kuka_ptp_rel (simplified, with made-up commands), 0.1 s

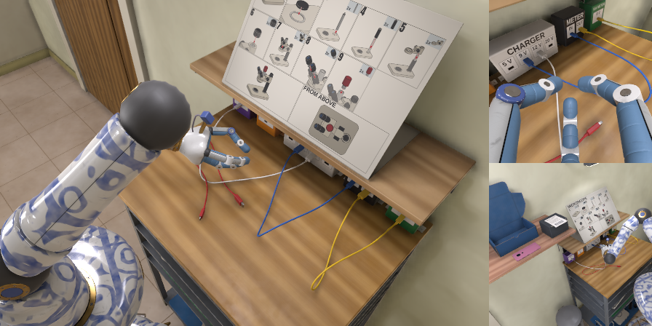R joints 8 49 60 129 64 -98 88, 527 132 985, 83 -42 -38, -56 -66 -50, 22, tips 0 -19 147, 16 9 146, -17 9 146. Torso joints 533. Camera 259 -422 1655, 30 60 -75, 90 -44 0

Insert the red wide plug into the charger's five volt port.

PTP_REL {A1 -0.32, A2 -0.67, A3 -0.13, A4 -0.68, A5 2.94, A6 0.78, A7 2.95}
